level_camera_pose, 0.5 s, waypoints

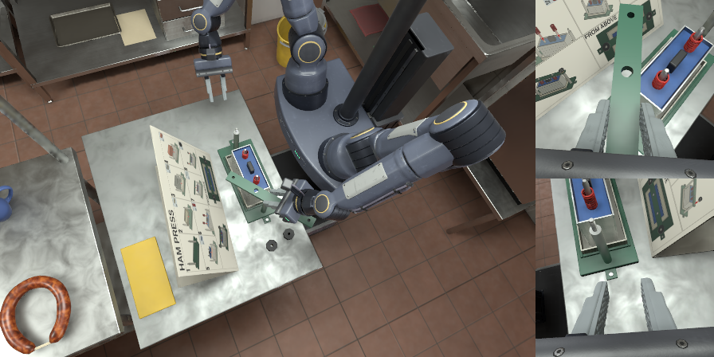R -71 916 634, 15 77 -63, -97 0 -24, 32. L 99 904 295, -56 77 31, 49 0 87, 29. Base. Camera 1102, 9 93 36, 100 -10 0
R482729409515577437403500476032 L525726324444577531549500587029 B500500500

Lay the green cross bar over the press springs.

L513720351468577556587500549020
